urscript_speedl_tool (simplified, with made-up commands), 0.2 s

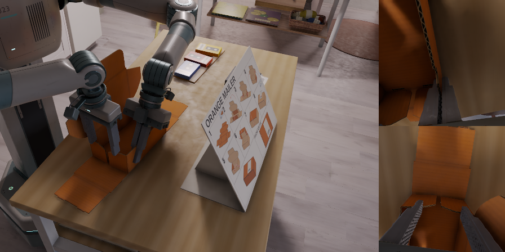R -203 681 668, 2 100 7, -87 -2 50, 72. L -118 732 668, -24 88 -41, 87 1 -48, 3. Base. Camera 768, 4 67 74, 100 -6 0

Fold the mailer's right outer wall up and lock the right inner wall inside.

right: speedl(in_tool([0.000, 0.000, 0.000, 0.00, 0.00, 0.00]), a=5)
right: rq_move(109)
left: speedl(in_tool([0.000, 0.000, 0.000, 0.00, 0.00, 0.00]), a=5)
left: rq_move(255)
set_base([0.000, 0.000, 0.00])
